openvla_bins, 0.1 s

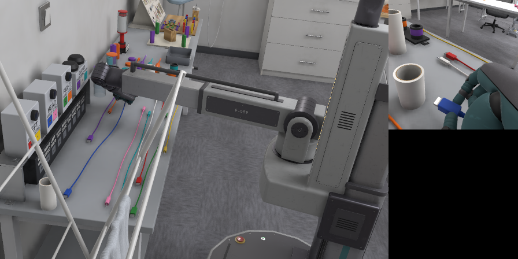R -293 -125 1907, -22 51 83, 96 -5 29, 0, tips 18 34 104, 18 61 104, 7 32 70, -8 29 64, -17 31 56. Base. Camera 874, 10 -87 -48

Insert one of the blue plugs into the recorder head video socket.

122 125 117 127 117 124 0 128 128 128 128 128 128 128 128 128 128 128 128 128 128 128 128 128 128
